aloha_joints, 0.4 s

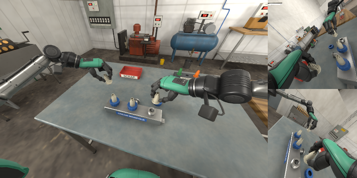R joints 128 68 -122 137 75 -23 23, 410 -50 145, 20 30 -93, 51 78 36, 19, tips 15 29 124, 24 62 125, 6 62 125, -10 43 56, -22 42 51. L joints 45 65 -25 106 110 -62 -40, 504 206 156, 15 -33 -93, -42 83 -36, 17, tips 16 -29 124, 23 -61 125, 6 -61 125, -10 -43 56, -22 -42 51. Torso joints 235. Base. Head 7 35. Camera 146 11 432, 72 11 -68, 13 -99 -2
[0.785, 1.132, -0.443, 1.855, 1.915, -1.078, -0.694, 0.18, 0.016, -0.029, 0.124, 0.023, -0.061, 0.125, 0.006, -0.061, 0.125, -0.010, -0.043, 0.056, -0.022, -0.042, 0.051, 2.227, 1.181, -2.124, 2.394, 1.307, -0.400, 0.401, 0.19, 0.015, 0.029, 0.124, 0.024, 0.062, 0.125, 0.006, 0.062, 0.125, -0.010, 0.043, 0.056, -0.022, 0.042, 0.051, 0.235, 0.000, 0.000, 0.000, 0.131, 0.619]

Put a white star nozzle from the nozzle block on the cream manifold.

[0.785, 1.132, -0.443, 1.855, 1.916, -1.078, -0.694, 0.03, 0.017, -0.039, 0.122, 0.022, -0.056, 0.123, 0.006, -0.057, 0.123, -0.010, -0.043, 0.056, -0.021, -0.041, 0.051, 2.172, 1.159, -2.116, 2.430, 1.210, -0.377, 0.458, 0.04, 0.016, 0.041, 0.121, 0.023, 0.056, 0.124, 0.006, 0.058, 0.123, -0.010, 0.042, 0.056, -0.022, 0.042, 0.050, 0.235, 0.000, 0.000, 0.000, 0.130, 0.619]
